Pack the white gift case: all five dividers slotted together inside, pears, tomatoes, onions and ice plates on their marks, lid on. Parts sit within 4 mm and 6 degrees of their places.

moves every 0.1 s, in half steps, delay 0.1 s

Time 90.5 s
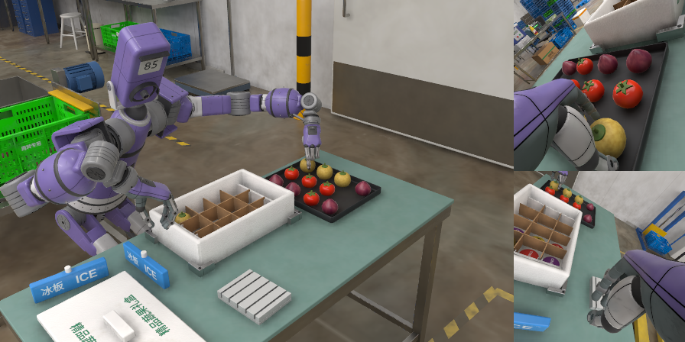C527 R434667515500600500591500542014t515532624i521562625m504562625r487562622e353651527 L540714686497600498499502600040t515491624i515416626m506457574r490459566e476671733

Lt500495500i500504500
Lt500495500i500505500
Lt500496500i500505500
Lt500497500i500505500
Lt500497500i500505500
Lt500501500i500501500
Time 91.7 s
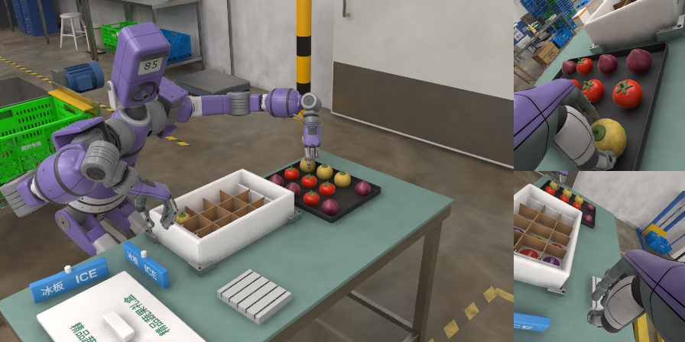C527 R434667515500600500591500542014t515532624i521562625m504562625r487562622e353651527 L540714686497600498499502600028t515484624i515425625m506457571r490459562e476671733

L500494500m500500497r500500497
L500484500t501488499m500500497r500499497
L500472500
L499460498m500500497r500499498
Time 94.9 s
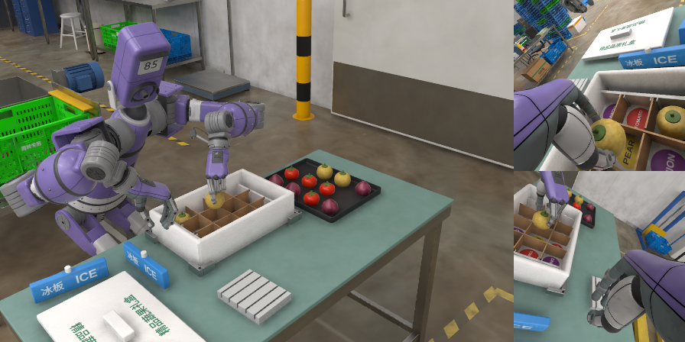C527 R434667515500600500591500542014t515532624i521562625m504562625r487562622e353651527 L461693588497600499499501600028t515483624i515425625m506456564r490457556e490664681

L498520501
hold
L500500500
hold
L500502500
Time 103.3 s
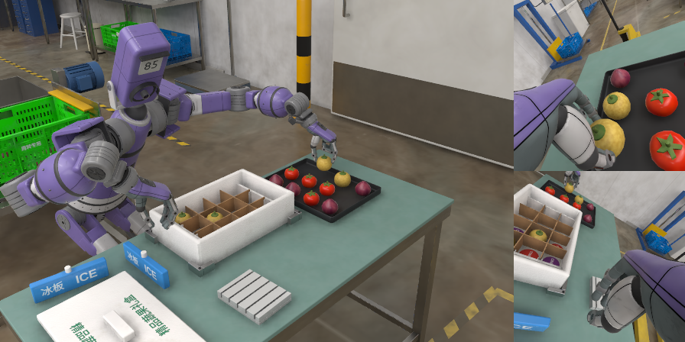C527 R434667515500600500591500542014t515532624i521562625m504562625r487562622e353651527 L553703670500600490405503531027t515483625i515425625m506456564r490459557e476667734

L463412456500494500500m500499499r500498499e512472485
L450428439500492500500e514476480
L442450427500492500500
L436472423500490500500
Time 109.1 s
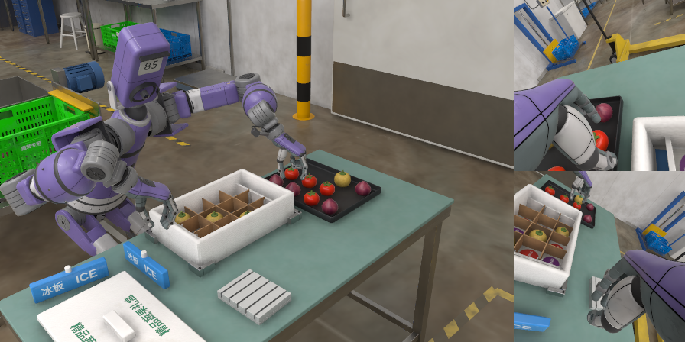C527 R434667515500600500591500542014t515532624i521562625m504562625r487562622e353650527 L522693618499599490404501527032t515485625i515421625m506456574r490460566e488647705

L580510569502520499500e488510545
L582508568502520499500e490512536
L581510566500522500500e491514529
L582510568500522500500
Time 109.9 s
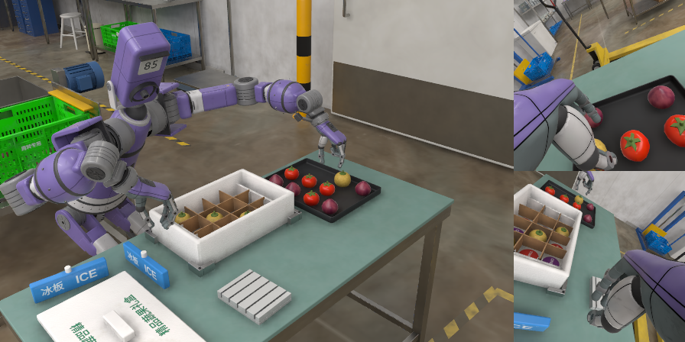C527 R434667515500600500591500542014t515532624i521562625m504562625r487562622e353650527 L559697649494599491418500557032t515485625i515421625m506456574r490460566e485654716

L552510543501514497500
L533518526502508499500
L512524510
L503518503
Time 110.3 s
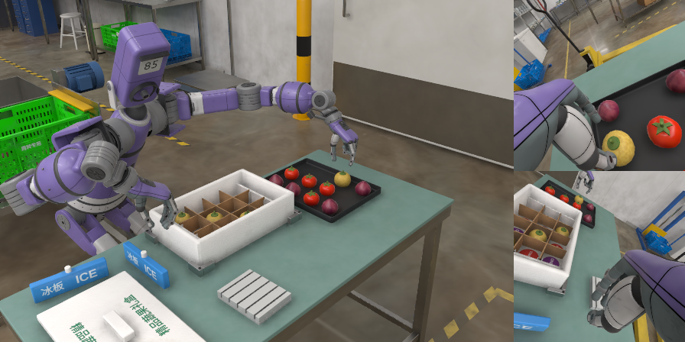C527 R434667515500600500591500542014t515532624i521562625m504562625r487562622e353650527 L568700657494600492423500563032t515485625i515421625m506456574r490460566e487657710

hold
hold
hold
L501516496t500505500i500494500
L501534491
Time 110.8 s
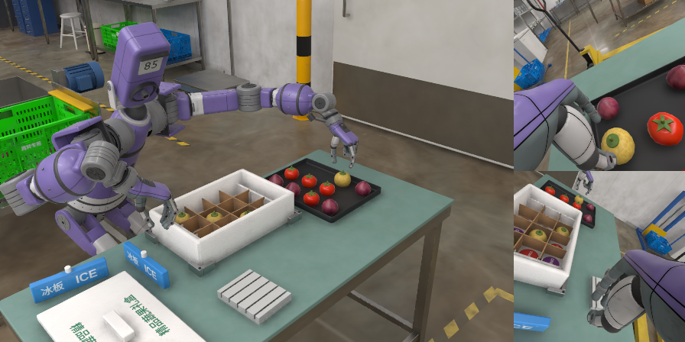C527 R434667515500600500591500542014t515532624i521562625m504562625r487562622e353650527 L568702657494600492423500563032t515485625i515421625m506456574r490460566e487658710

L501546491
L501546496e499514498
L500540500499500498500
L500528500
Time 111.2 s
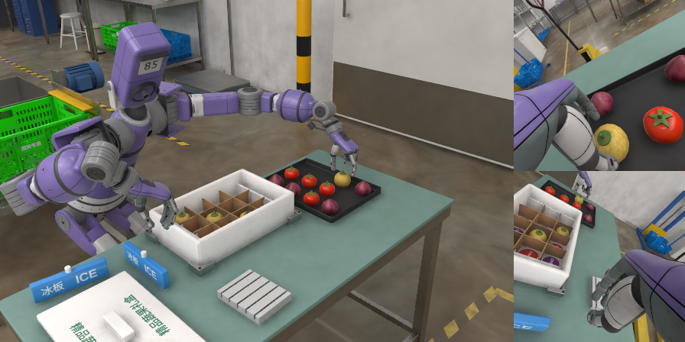C527 R434667515500600500591500542014t515532624i521562625m504562625r487562622e353650527 L568710656494600493423500563039t515490625i515416625m506456574r490460566e488661709

L500514500
hold
hold
Lt500497500i500503500
Lt500495500i500505500
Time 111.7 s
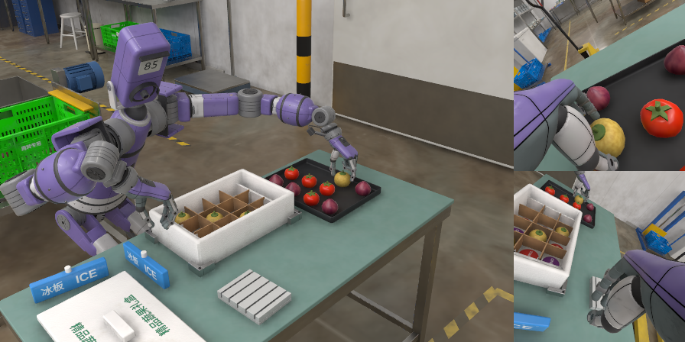C527 R434667515500600500591500542014t515532624i521562625m504562625r487562622e353650527 L569714656495600492423501563039t515490625i515416625m506456574r490460566e488663709

Li500505500
Lt500497500i500505500
Lt500497500i500505500
Lt500497500i500505500
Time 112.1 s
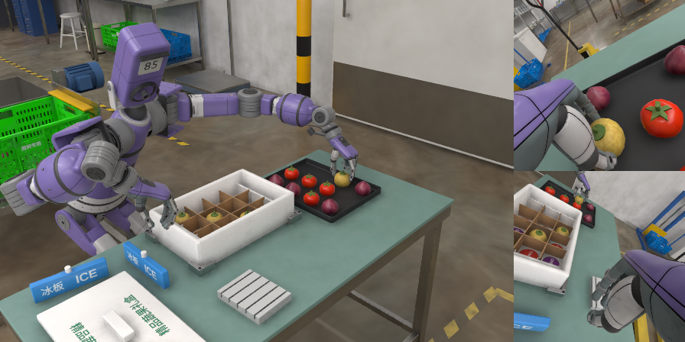C527 R434667515500600500591500542014t515532624i521562625m504562625r487562622e353650527 L569714656495600492423501563031t515485625i515422625m506456574r490460566e488663709

Lt500501500i500501500
Lt500496499i501504499
Lt500491499i501508499m500500497r500500497
Lt501488498i501511498
Lm500500497r500500497
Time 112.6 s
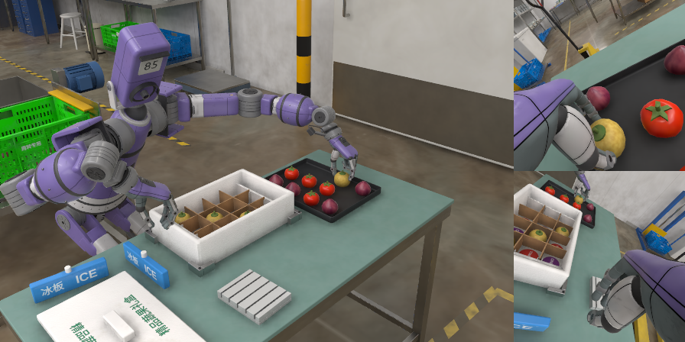C527 R434667515500600500591500542014t515532624i521562625m504562625r487562622e353650527 L569714656495600492423501563029t515484624i515424625m506456572r490460564e488663709

Lt501488498i501512498m500500497r500500497
Lm500500497
L500492500m500500497r500500497
L500484500m500500497r500499497
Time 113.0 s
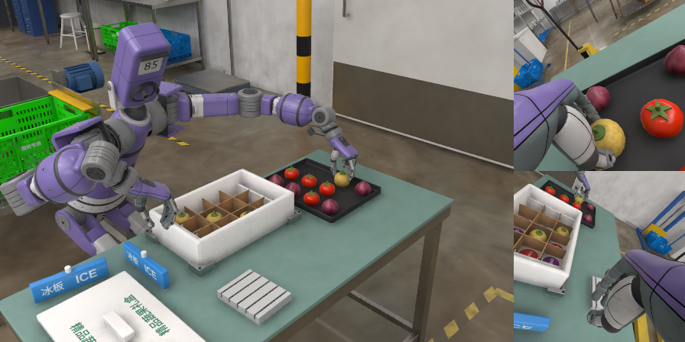C527 R434667515500600500591500542014t515532624i521562625m504562625r487562622e353650527 L568714656495600492423501563027t515483624i515425625m506456568r490460561e488663709

L500470500
L496458499m500500497r500499498
L488436496500504500500
L476418492500508500500m500499498r500499498
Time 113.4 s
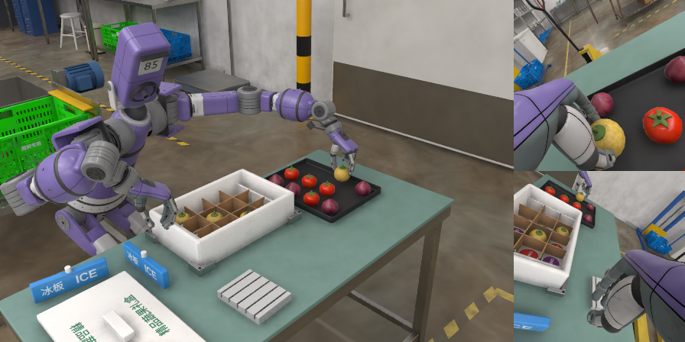C527 R434667515500600500591500542014t515532624i521562625m504562625r487562622e353650527 L568709656495600492423501563027t515483624i515425625m506456565r490458558e487660710

L455416487501512502500e491460527
L433422480501518502500e486462537
L414444474500524500500
L399464468498528501500
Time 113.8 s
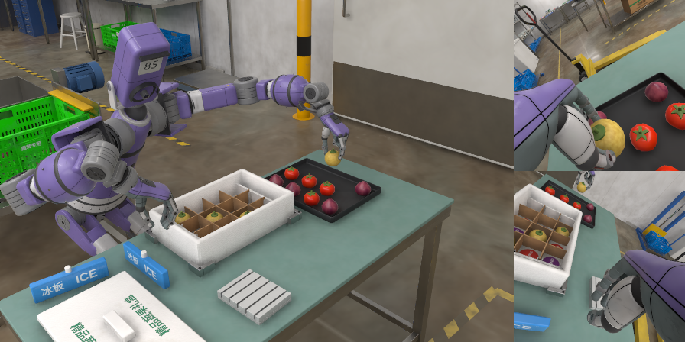C527 R434667515500600500591500542014t515532624i521562625m504562625r487562622e353650527 L557690652494600493430501572028t515483624i515425625m506455563r490457556e485653716

L394480466499528503500
L394492466501530502500
L392496465501530502500
L392498465499530503500e486496526
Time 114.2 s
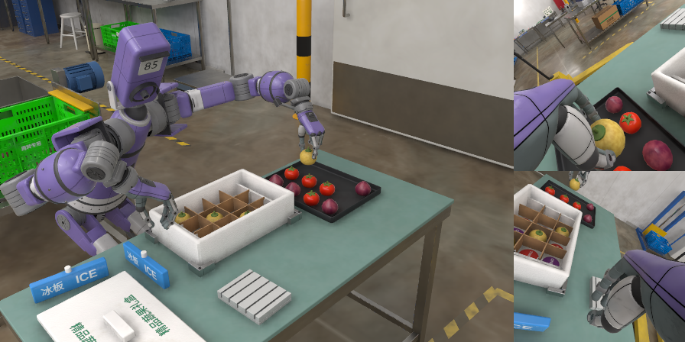C527 R434667515500600500591500542014t515532624i521562625m504562625r487562622e353650527 L534686645493600495447501585028t515483624i515425625m506455563r490457556e481652725

L392498467499530503500
L392496465501530502500
L392496465501530502500
L393496464499530503500
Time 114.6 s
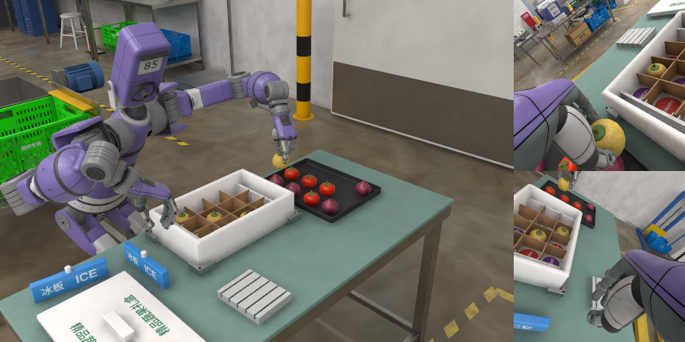C527 R434667515500600500591500542014t515532624i521562625m504562625r487562622e353650527 L511685637492600497467501594028t515483624i515425625m506455563r490457556e479651729

L392496465499530503500
L394496466501530502500e508492487
L397504467501530502500e512492481
L403514467499528503500e511496479
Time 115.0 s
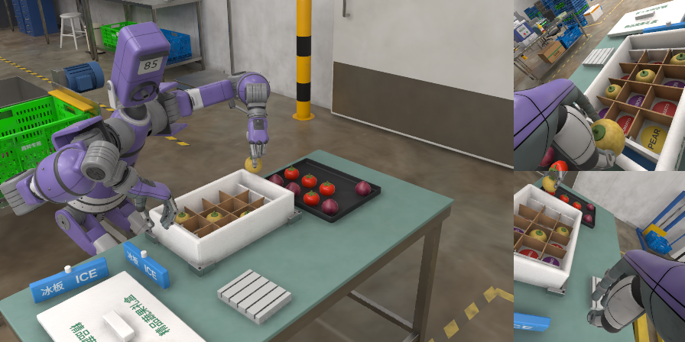C527 R434667515500600500591500542014t515532624i521562625m504562625r487562622e353650527 L488684630491600499488500599028t515483624i515425625m506455563r490457556e480651727

L427534475499520503500
L454548485500512500500
L476550494501506502500
L493538498
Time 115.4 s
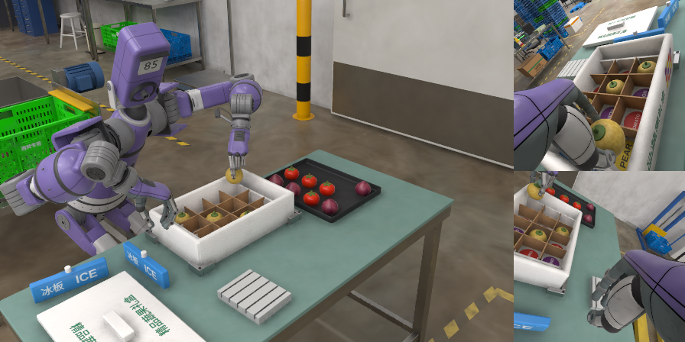C527 R434667515500600500591500542014t515532624i521562625m504562625r487562622e353650527 L474692625491600500502500600028t515483624i515425625m506455563r490457556e482652724

L500520500
hold
hold
hold
L502514499499500498500
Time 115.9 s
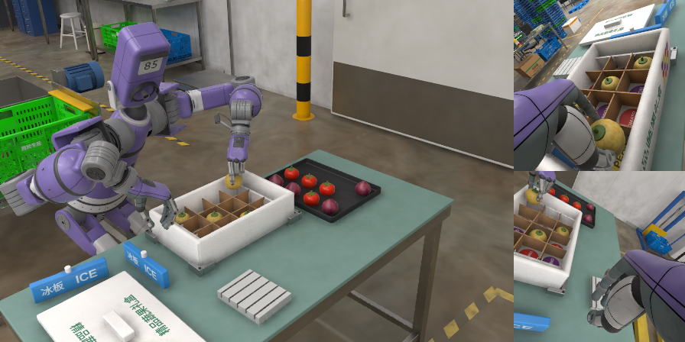C527 R434667515500600500591500542014t515532624i521562625m504562625r487562622e353650527 L473696625490599500502500600028t515483624i515425625m506455563r490457556e482654724

L506528500
L504538501
L502542499
L500540500
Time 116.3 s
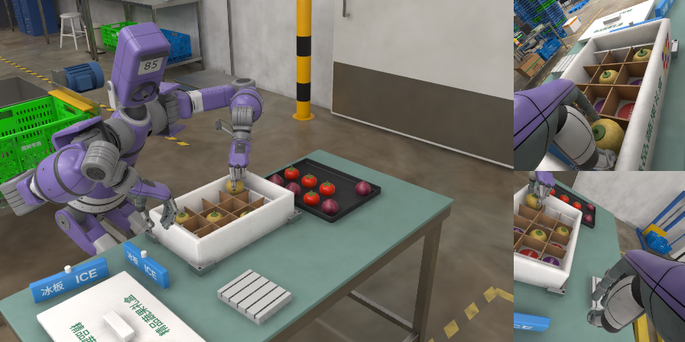C527 R434667515500600500591500542014t515532624i521562625m504562625r487562622e353650527 L474703625491600500502501600028t515483624i515425625m506455563r490457556e482657724

L500532500e500506500
L498524501
L498518501
L498512501
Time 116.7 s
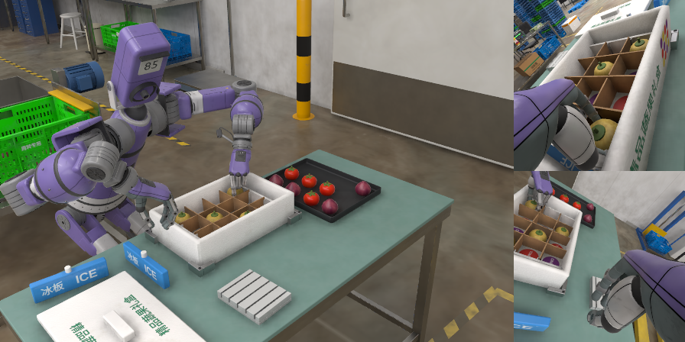C527 R434667515500600500591500542014t515532624i521562625m504562625r487562622e353650527 L474709625491600500502501600028t515482624i515425625m506455563r490457556e482659724

hold
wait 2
Lt501494499i501506499
L498498501t501500500i500501500
Lt500501500i500499500
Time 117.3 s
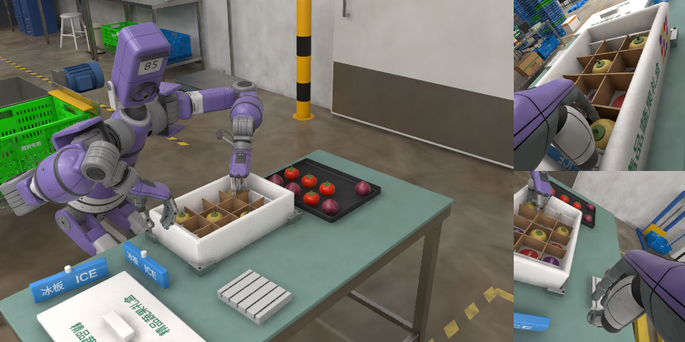C527 R434667515500600500591500542014t515532624i521562625m504562625r487562622e353650527 L474710625491600500502500600028t515483624i515425625m506455563r490457556e482660724

L499496503t500502500i500499500
L499492503i500499500
L501484502
L500474500t501502500
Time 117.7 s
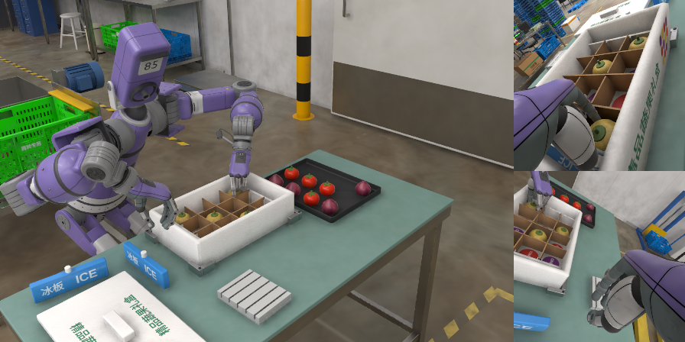C527 R434667515500600500591500542014t515532624i521562625m504562625r487562622e353650527 L474710625491600500502500600030t514483624i515423625m506455563r490457556e482659724

L503462501
L511442500t501502500
L524426502499498498500
L549426501499496498500m500501504r500501504
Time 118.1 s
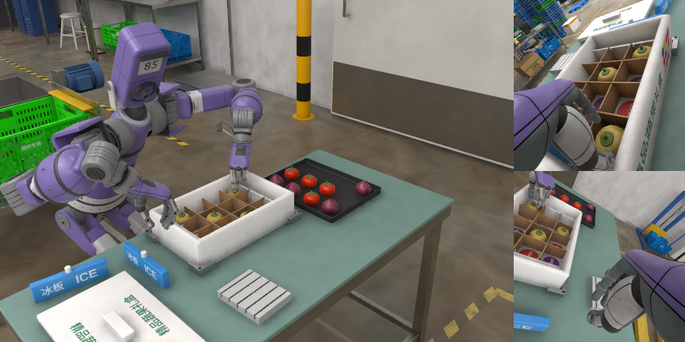C527 R434667515500600500591500542014t515532624i521562625m504562625r487562622e353650527 L475703625491600500502501600031t514485624i515423625m506455563r490457556e482656724

L575438501499494496500i500499500m500500506r500501505e502476493
L592470501499492496500m500500506r500501505e503484490
L601498502501492496500m500500506r500501505
L601516502501492496500m500501505r500501505
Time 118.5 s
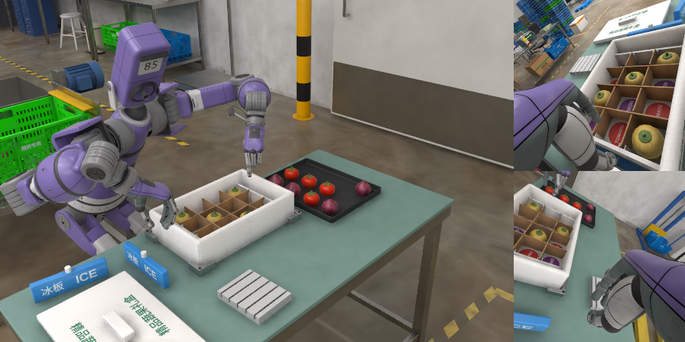C527 R434667515500600500591500542014t515532624i521562625m504562625r487562622e353650527 L487689625493600498499502600032t515486624i515422625m506456568r490459560e482652723

L603524501500492494500
L601526502500492494500
L603526501498492494500r500500501
L598526501498492494500e512508468
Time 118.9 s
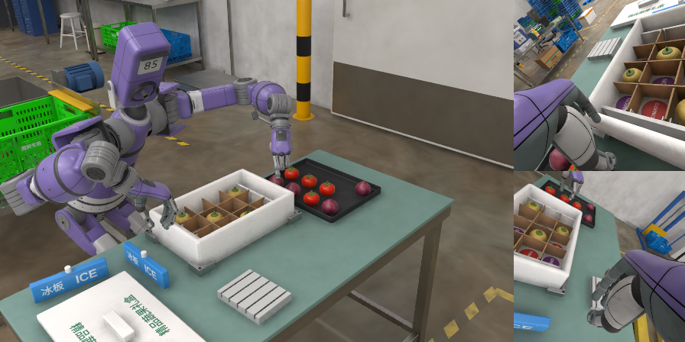C527 R434667515500600500591500542014t515532624i521562625m504562625r487562622e353650527 L512693626496600498492502600032t515486624i515422625m506457574r490460565e485655718

L594526502500492494500
L581524500500492494500
L562524501500494494500
L539526501
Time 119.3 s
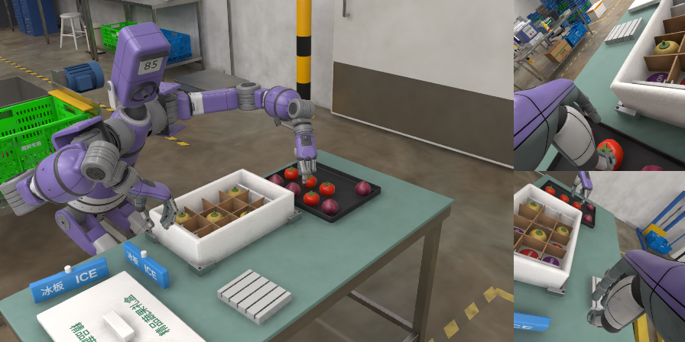C527 R434667515500600500591500542014t515532624i521562625m504562625r487562622e353650527 L531698626499600497487503599032t515486624i515422625m506457574r490460566e487657710

L519528500
L506518500
hold
hold
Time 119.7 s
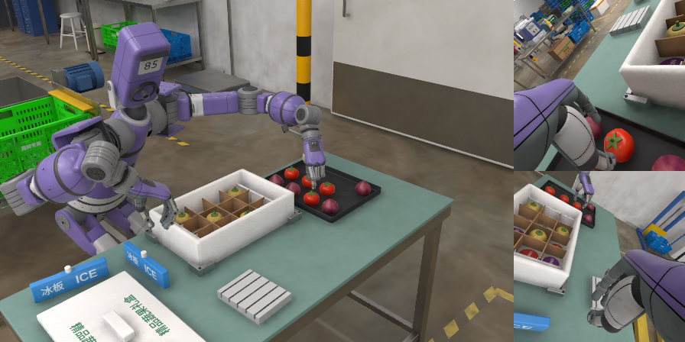C527 R434667515500600500591500542014t515532624i521562625m504562625r487562622e353650527 L538704627501600497485503599032t515486624i515422625m506457574r490460566e488660707

hold
hold
L501516496t500503500i500496500
L502534493500498500500
L502546493
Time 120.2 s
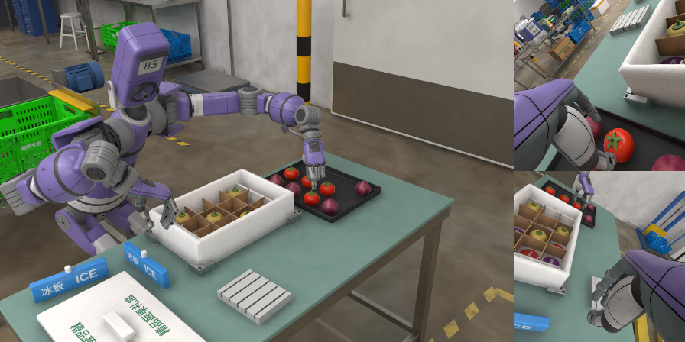C527 R434667515500600500591500542014t515532624i521562625m504562625r487562622e353650527 L538705626501600497485503599033t515486624i515421625m506457574r490460566e488660707

L501548497
L500538500e501512497
L500528500e501506497
L500514500
